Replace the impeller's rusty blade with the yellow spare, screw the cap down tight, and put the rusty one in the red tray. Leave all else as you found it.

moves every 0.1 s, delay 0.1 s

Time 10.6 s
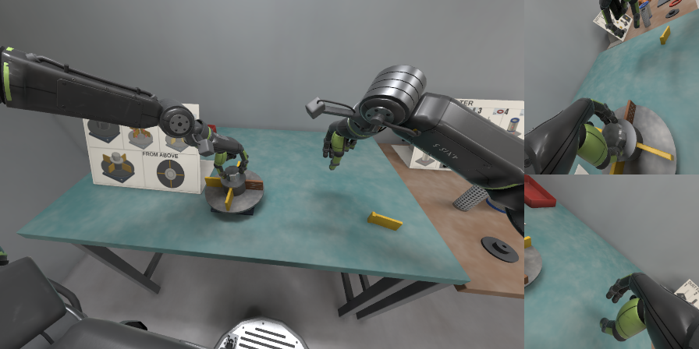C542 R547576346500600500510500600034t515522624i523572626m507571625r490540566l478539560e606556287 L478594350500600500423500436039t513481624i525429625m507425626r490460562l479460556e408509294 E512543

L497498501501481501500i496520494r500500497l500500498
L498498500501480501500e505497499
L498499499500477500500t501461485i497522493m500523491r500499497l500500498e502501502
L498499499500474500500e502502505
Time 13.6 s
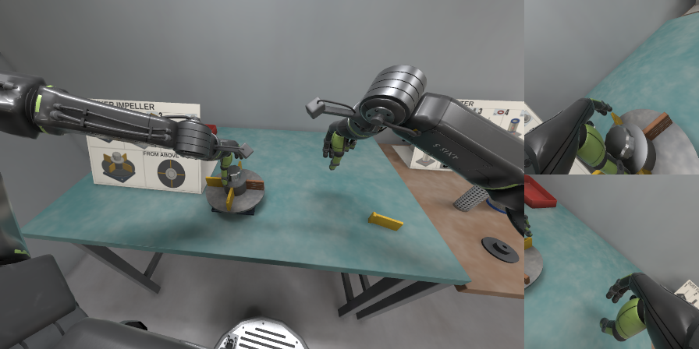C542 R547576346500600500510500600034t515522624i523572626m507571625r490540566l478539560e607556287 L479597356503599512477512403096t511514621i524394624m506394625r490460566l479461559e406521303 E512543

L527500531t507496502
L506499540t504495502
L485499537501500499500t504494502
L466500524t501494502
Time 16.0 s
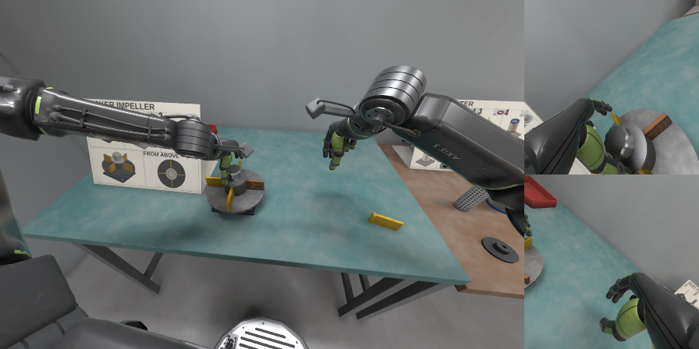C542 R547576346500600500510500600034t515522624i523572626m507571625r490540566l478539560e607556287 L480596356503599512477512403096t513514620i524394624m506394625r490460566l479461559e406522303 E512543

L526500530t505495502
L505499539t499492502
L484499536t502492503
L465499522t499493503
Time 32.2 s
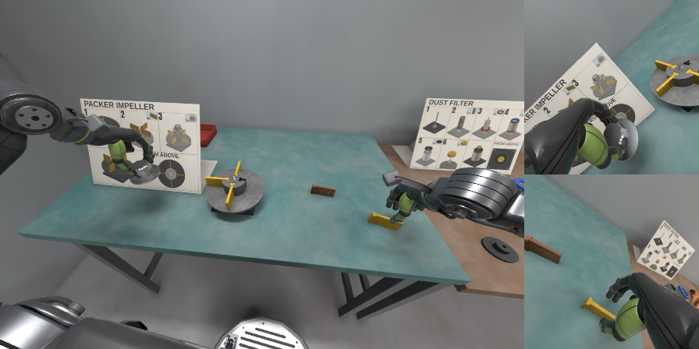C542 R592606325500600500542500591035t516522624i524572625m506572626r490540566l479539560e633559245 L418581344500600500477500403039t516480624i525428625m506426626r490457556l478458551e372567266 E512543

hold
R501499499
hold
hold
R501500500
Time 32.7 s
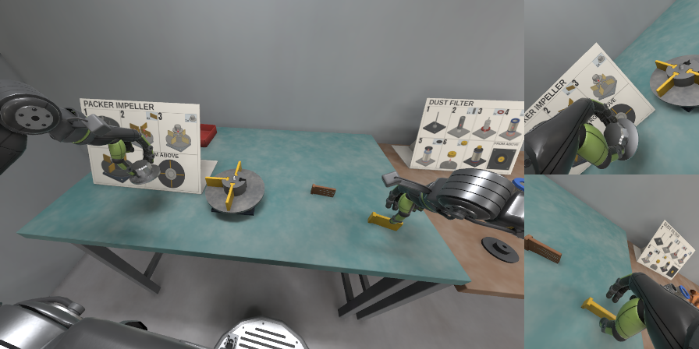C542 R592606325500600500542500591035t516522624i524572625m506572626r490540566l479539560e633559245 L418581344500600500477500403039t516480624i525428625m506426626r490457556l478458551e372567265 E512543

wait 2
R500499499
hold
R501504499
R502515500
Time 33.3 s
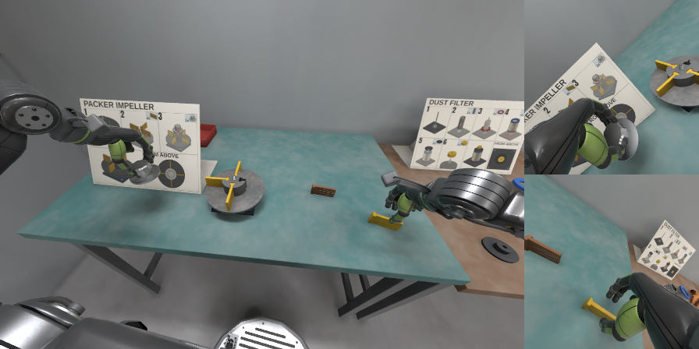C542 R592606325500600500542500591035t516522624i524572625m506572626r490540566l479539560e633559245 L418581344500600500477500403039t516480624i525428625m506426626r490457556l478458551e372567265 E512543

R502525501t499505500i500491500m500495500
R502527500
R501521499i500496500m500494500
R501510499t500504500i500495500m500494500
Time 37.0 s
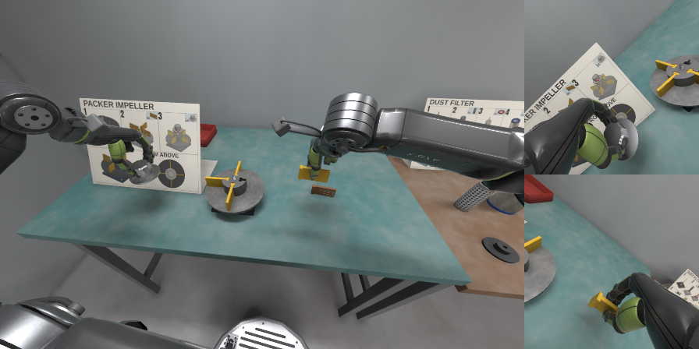C543 R531583341500600500520500598003t515536624i524554625m506554625r489542556l478542551e599544291 L418581343500600500477500403039t516480624i525428625m506426626r490457556l478458551e372566265 E512543

R436498515501493501500
R437499515501494501500
R447501513501496501500
R465506509
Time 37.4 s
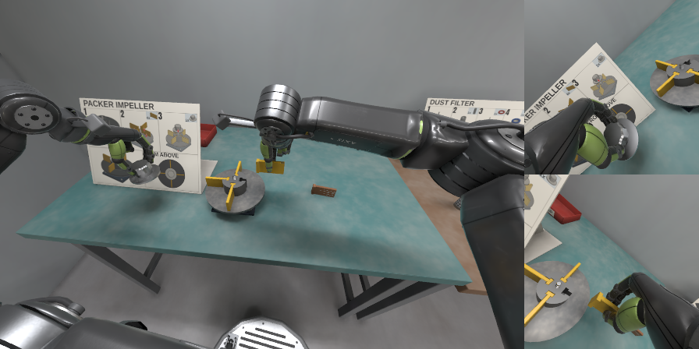C543 R500583349500600499509501600003t515536624i524554625m506554625r489542556l478542551e569542302 L418581343500600500477500403039t516480624i525428625m506426626r490457556l478458551e372566265 E512543

R483512504
R495518501
R501516499
R502508499
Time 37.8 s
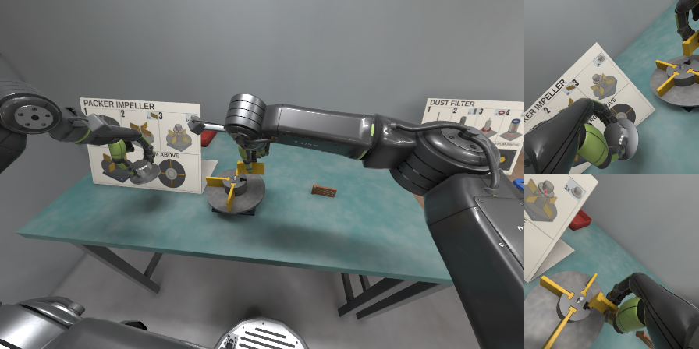C543 R492588351500600500508500600003t515536624i524554625m506554625r489542556l478542551e565545303 L418581343500600500477500403039t516480624i525428625m506426626r490457556l478458551e373566265 E512543

hold
hold
Rt501515495m499491495r500501500
hold
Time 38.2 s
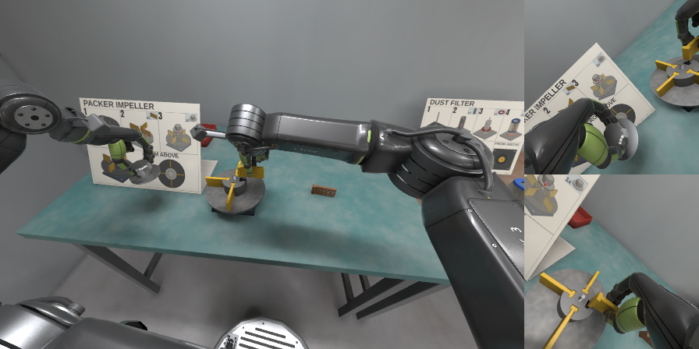C543 R492591351500600500508500600003t515536624i524554625m506554625r489542556l478542551e565546304 L418581343500600500477500403039t516480624i525428625m506426626r490457556l478458551e372566265 E512543

hold
R501498498
hold
R501498498
hold
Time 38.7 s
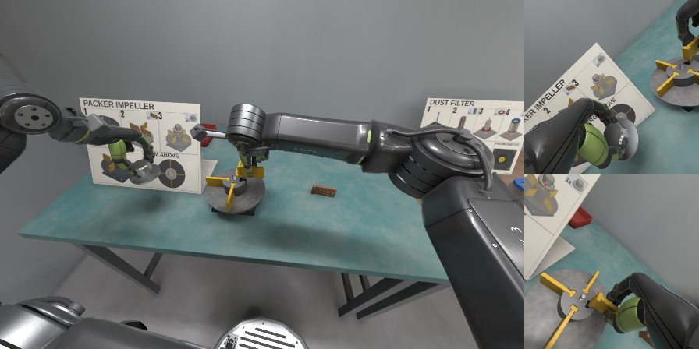C543 R492591351500600500508500600003t515536624i524554625m506554625r490543556l478542551e565546304 L418581343500600500477500403039t516480624i525428625m506426626r490457556l478458551e372566265 E512543

hold
R502503499497498497500
R501507500495497493500
R499506501494498492500
R499501501494500492500
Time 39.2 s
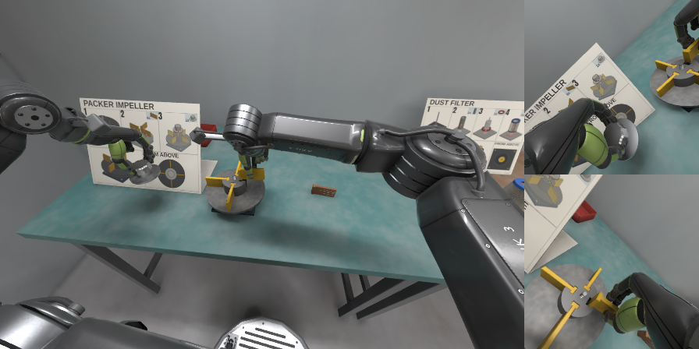C543 R493593351506600495506504600003t515536624i524554625m506554625r490543556l478542551e563546304 L418581343500600500477500403039t516480624i525428625m506426626r490457556l478458551e372566265 E512543

R500500499
R500501499
R501501500500500500500
R500500501
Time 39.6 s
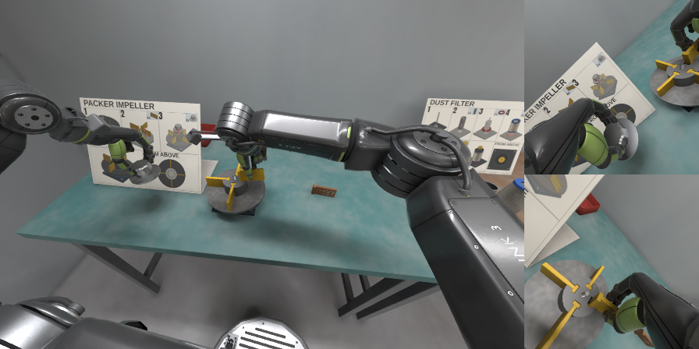C543 R492594352512599491506509599003t515536624i524554625m506554625r490543556l478542551e558546304 L418581343500600500477500403039t516480624i525428625m506426626r490457556l478458551e373566265 E512543

R499500501502500502500
R499500500504499503500
R501501498506499505500
R503501497507500506500
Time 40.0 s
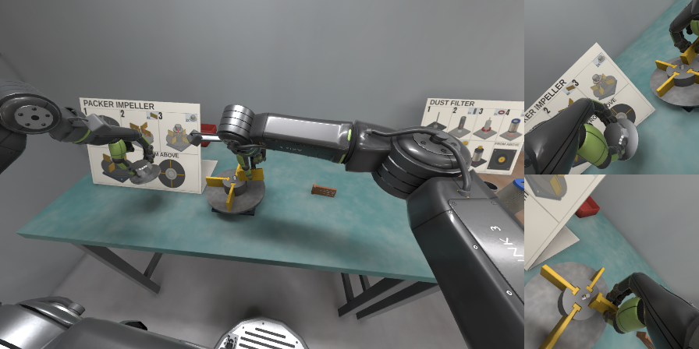C543 R492595352509599494505505600003t514536624i524554625m506554625r490543556l478542551e559546304 L418581343500600500477500403039t516480624i525428625m506426626r490457556l478458551e373566265 E512543

R503502496506500506500
R503502496504500505500
R502502497502500503500
R502502498
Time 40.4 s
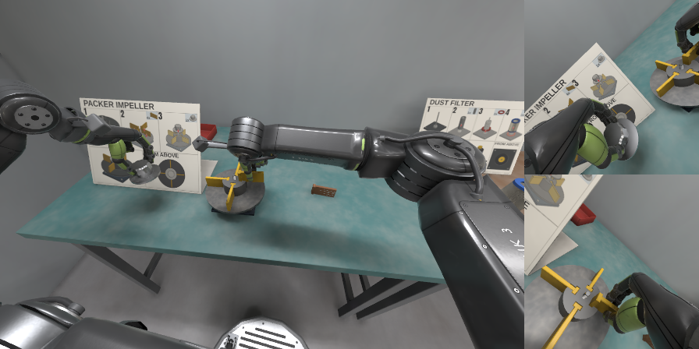C543 R492597352501600502505498600003t515536624i524554625m506554625r490543556l478542551e565548304 L418581343500600500477500403039t516480624i525428625m506426626r490457556l478458551e372566265 E512543

hold
hold
hold
R501501498500500498500
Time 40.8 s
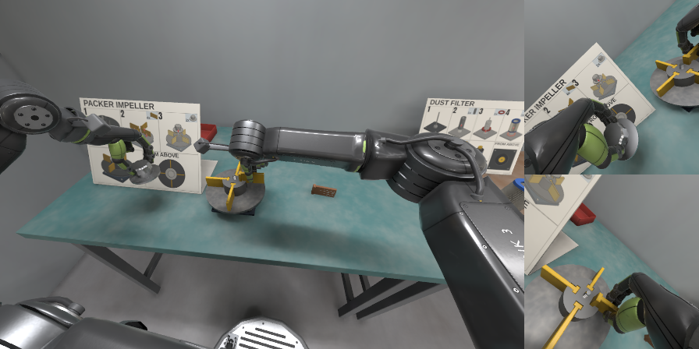C543 R492598352501600502505498600003t515536624i524554625m506554625r490543556l478542551e565549304 L418581343500600500477500403039t516480624i525428625m506426626r490457556l478458551e372566265 E512543

R501505498500500496500
R501507498
R501509499
R502510499500500501500
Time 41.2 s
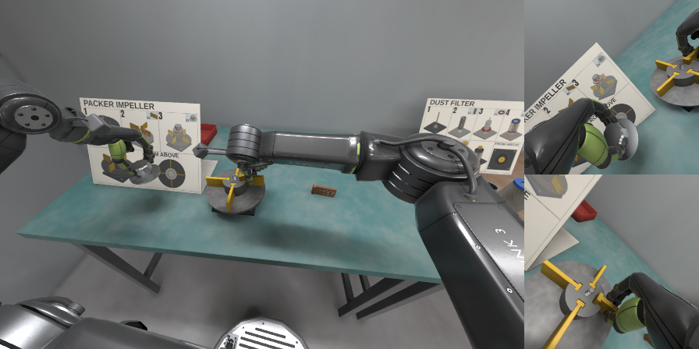C543 R493600351504600502505498600003t515536624i524554625m506553625r490543556l478542551e564549304 L418581343500600500477500403039t516480624i525428625m506426626r490457556l478458551e373566265 E512543

R502509498500500503500 Lt505457482i496523494
R503507498501500505500
R502506498501500505500e507512500
R502503499501500503500
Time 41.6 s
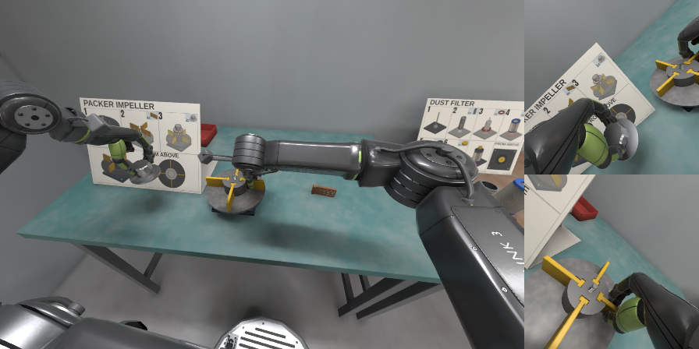C543 R493605351499600502505498600003t515536624i524554625m506553625r490543556l478542551e566552304 L418581343500600500477500403039t517480624i524427626m506426626r490457556l478458551e372566265 E512543

hold
hold
Rt500511496i499495498m500494497
R501497499t500504499i500498499m500498499
R501488499t500499500i500501500m500501500
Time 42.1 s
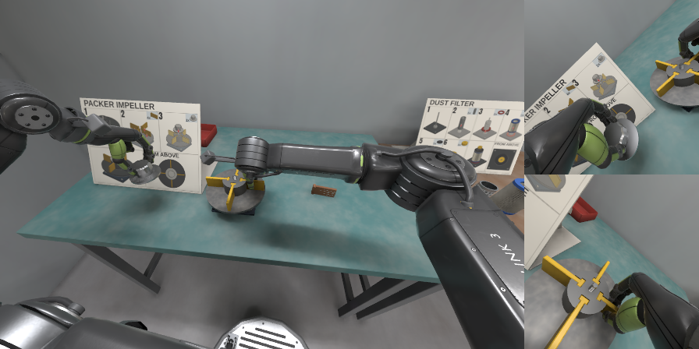C543 R493605352498600503505498600003t515535624i524554625m506553624r490543556l478542551e567555305 L418581343500600500477500403039t517480624i524427626m506426626r490457556l478458551e373566265 E512543

R502477499t500497500i500503500m500503500 L504496499t502457482
R506467498t500495500i500505500m500505500 L516496500
R513463498500501501500t500485499i500516500m500518500r500498503l500499504 L532495502
R531473500500503501500t500489500m500516500r500499503l500499503 L550494504501500500500
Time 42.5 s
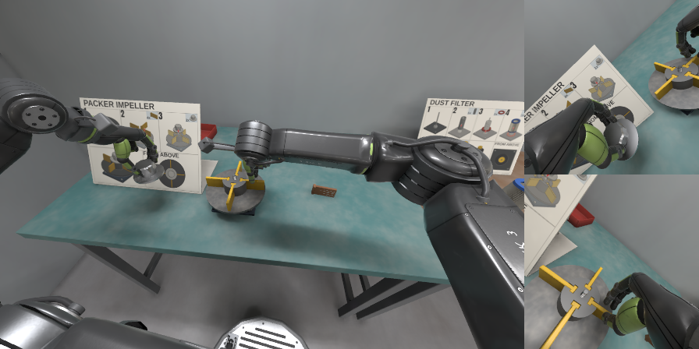C543 R494595351498600503505497600012t515531624i524558625m506558625r490543556l478542551e569550304 L423581344500600500477500403039t517480624i524427626m506426626r490457556l478458551e373564266 E512543

R549486502500505500500m500511500r500498507l501498506 L563494506e515434525
R559494503500505500500t500499500r500500504l500500503 L569494507e526432533
R562497503499505500500r500500504l500501503 L571494506
R561501502499506499500r500500502l500500502 L570494506
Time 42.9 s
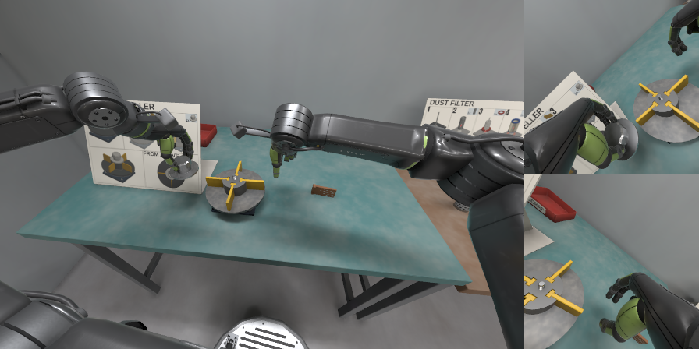C543 R515590353497600503512497599035t515521624i524571625m506572625r490541563l478540556e583547300 L448580347499600500477499403039t516480624i524427626m506425626r490457556l478458551e379537277 E512543

R561504501499506499500r500500502 L568495506
R560506502499506499500 L558498505
R559508502498506498500r500499501l501500501 L545502503
R549513501498505498500r500499501l501500501 L526510501t502458482m500523491e522497518
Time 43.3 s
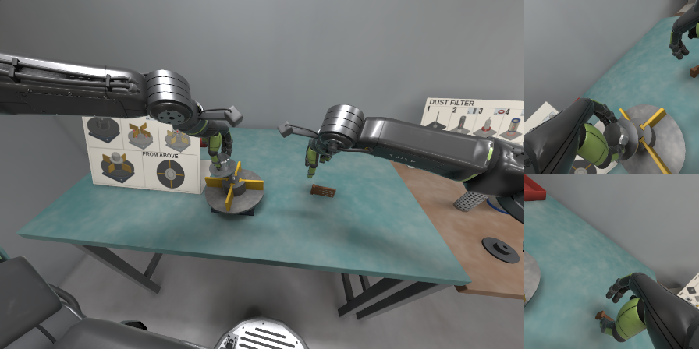C543 R541592355498600502521499598035t515522624i524571625m506572625r490541565l478540558e600548291 L474581350499600499477499403039t516480624i524427626m506425626r490457556l478458551e399516292 E512543

R535518500499503499500 L509516500e508506512
R518522500r500500501l500499501 L499512500
R505521500
R500514499
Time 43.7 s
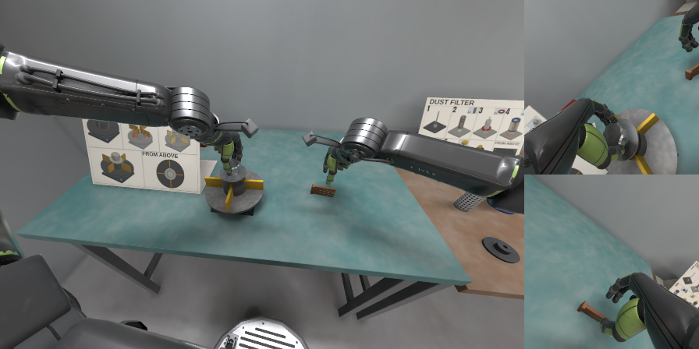C543 R554601355500600500525500597035t515522624i524571625m506572625r490540566l479539559e609553284 L479586350500600500477500403039t515480624i524428626m507425626r490457556l478458551e405515297 E512543

hold
hold
R500499498
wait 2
R500499499 L500498499
L499498499
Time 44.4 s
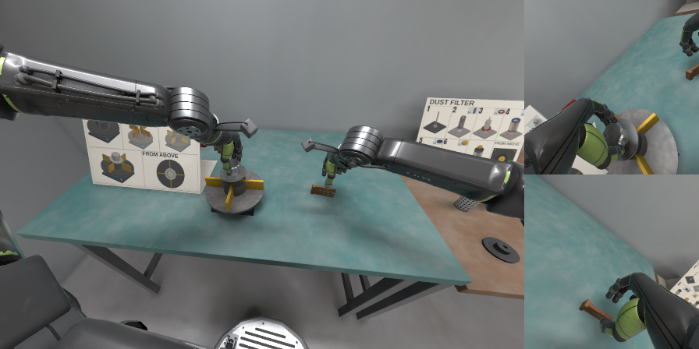C543 R554603355500600500525500597035t515522624i524571625m506572625r490540566l478539560e609554284 L478586350500600500477500403039t515480624i524428626m507425626r490457556l478458551e405515297 E512543

R499499499
hold
hold
hold
L501499499501500501500
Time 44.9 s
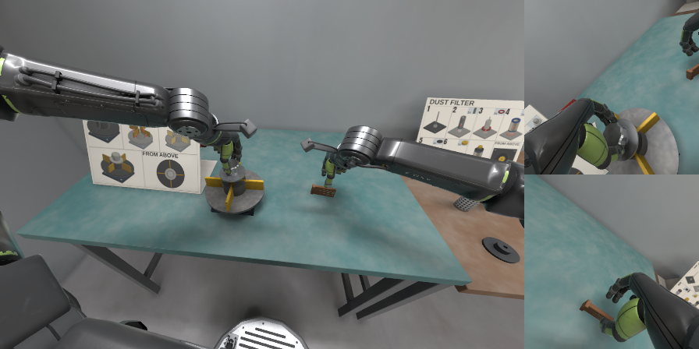C543 R553603355500600500525500597035t515522624i524571625m506572625r490540566l478539560e609554285 L478587350500600500477500403039t515480624i524428626m507425626r490457556l478458551e404516297 E512543

L501501499502500502500
L501504499
L501505499
L501506499
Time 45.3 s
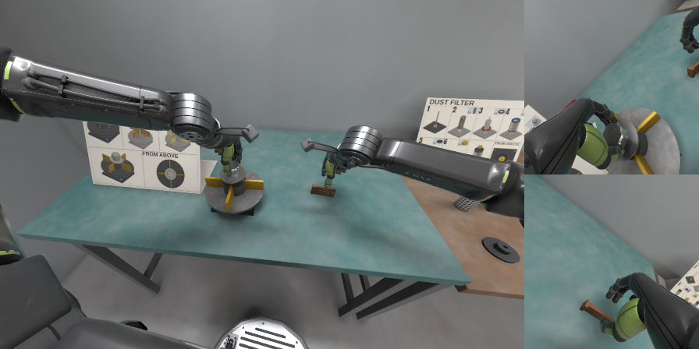C543 R553603355500600500525500597035t515522624i524571625m506572625r490540566l478539560e609554285 L478589351498600501477501403039t515480624i524428626m507425626r490457556l478458551e405515298 E512543

L500505499501502500500
L500503499501516500500
L500501499500531500500e482511493
R500499499 L499499499500534500500
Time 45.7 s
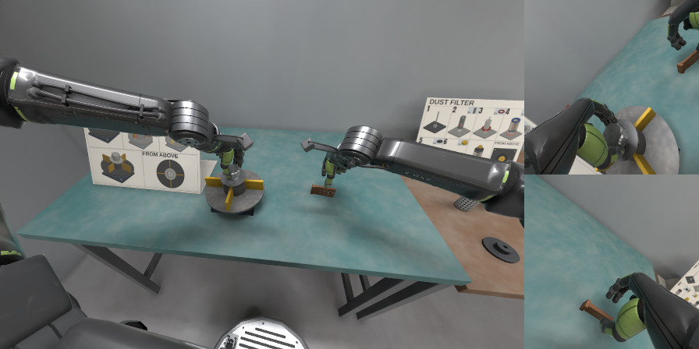C543 R553603355500600500525500597035t515522624i524571625m506572625r490540566l478539560e609554285 L478592350498600502462501408039t515481624i524428626m507426626r490457556l478458551e404518299 E512543

L500498500500521500500
L500498500
hold
hold
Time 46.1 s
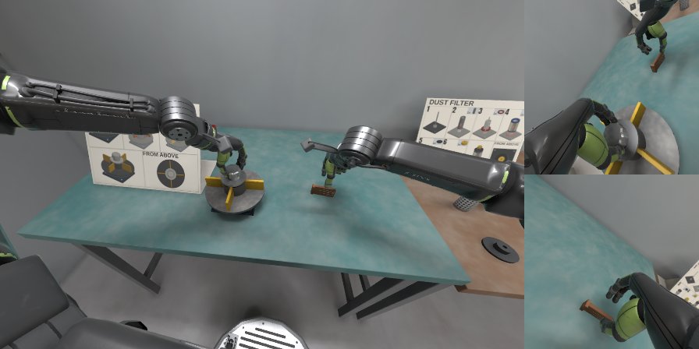C542 R554603355500600500525500597035t515522624i524571625m506572625r490540566l478539560e609555285 L478592351499600502440501420039t515481624i524428626m507426626r490457556l478458551e399521297 E512543

L500501501500500498500t502469491i497516496m500516495
L501503503500500497500t500490498i499505499m500505499
L501506508503500497500t500501500i500498500m500498500
L501510515505500496500
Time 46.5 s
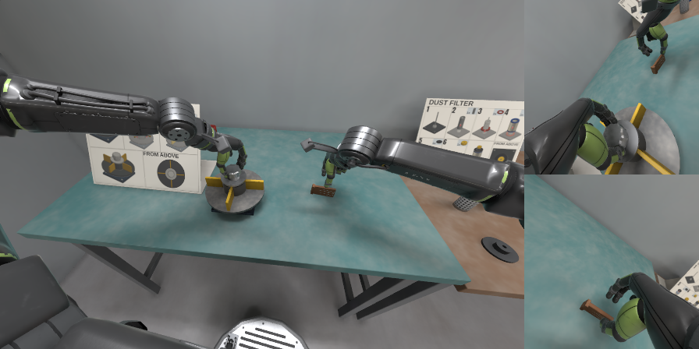C542 R554603356500600500525500597035t515522624i524571625m506572625r490540566l478539560e609555286 L479592352502600502439503420041t516484624i524429626m507427626r490457556l478458551e399522298 E512543

L497511520505500496500t499498499i500495500m500494500
L495509523505500496500t499495499i500494500m500494500
L500505532t499501500i500484500m500484500r500500503l500501501
L510502538t502515500i500475500m500475500r500502506l501502505
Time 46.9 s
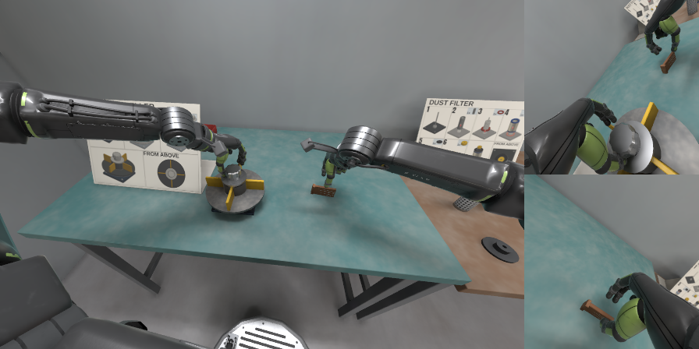C542 R554603356500600500525500597035t515522624i524571625m506572625r490540566l478539560e609555285 L478595360507599509439511421056t513493624i524424626m507421626r490457556l478458551e398525299 E512543

L527502531t502523498i500473498m500475499r500501504l500501504
L538503517t499521496m499484499r500502506l501501506
L540501495501499499500t500511495e529495516
L535500474t502503498r500502503l501501504e518494507
